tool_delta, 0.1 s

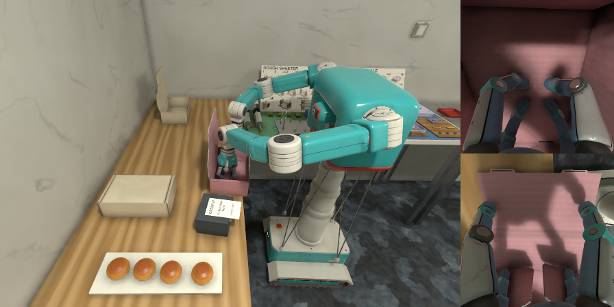R 40 667 969, -3 100 1, 65 3 -76, 126, tips 0 -73 123, 73 0 123, 0 71 123, -73 0 123. L 5 678 775, -1 100 1, -75 0 -66, 32, tips 0 22 122, 24 0 122, 0 -24 122, -24 0 123. Base. Camera 692, 2 59 81, 100 -3 0

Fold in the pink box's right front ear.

R475523500500500500500t500500500i499500500m500502499r500500500 L503500516501501500528t500516504i512500504m500488504r493500502 B500500500
